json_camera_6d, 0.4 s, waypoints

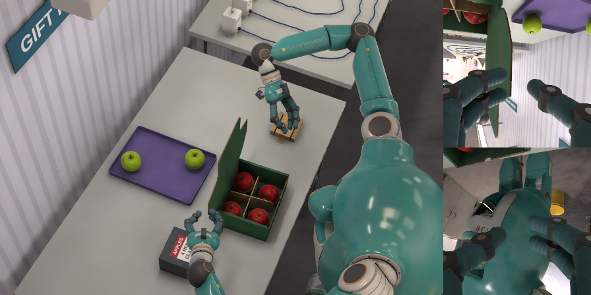R 205 -65 1922, 34 92 17, 66 -36 66, 22, tips 0 -20 145, 12 18 146, -12 19 146. L -47 196 1792, 2 -55 83, -100 -6 -1, 20, tips 0 19 146, 12 -18 147, -12 -18 146. Base. Camera 1763, 4 -60 -80
{"right": {"position": [0.205, -0.065, 1.922], "rotation": [-0.671, 0.116, 0.732, 0.657, -0.364, 0.660], "gripper": 0.022, "thumb": [0.000, -0.020, 0.145], "index": [0.012, 0.018, 0.146], "middle": [-0.012, 0.019, 0.146]}, "left": {"position": [-0.047, 0.196, 1.792], "rotation": [-0.053, 0.831, 0.554, -0.998, -0.057, -0.010], "gripper": 0.020, "thumb": [0.000, 0.019, 0.146], "index": [0.012, -0.018, 0.147], "middle": [-0.012, -0.018, 0.146]}, "base": [0.000, 0.000, 0.000]}

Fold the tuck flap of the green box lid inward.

{"right": {"position": [0.164, -0.118, 1.919], "rotation": [-0.329, 0.218, 0.919, 0.941, -0.006, 0.338], "gripper": 0.022, "thumb": [0.000, -0.020, 0.145], "index": [0.012, 0.019, 0.146], "middle": [-0.012, 0.019, 0.146]}, "left": {"position": [-0.047, 0.196, 1.792], "rotation": [-0.053, 0.831, 0.554, -0.998, -0.057, -0.010], "gripper": 0.020, "thumb": [0.000, 0.019, 0.146], "index": [0.012, -0.018, 0.147], "middle": [-0.012, -0.018, 0.146]}, "base": [0.000, 0.000, 0.000]}
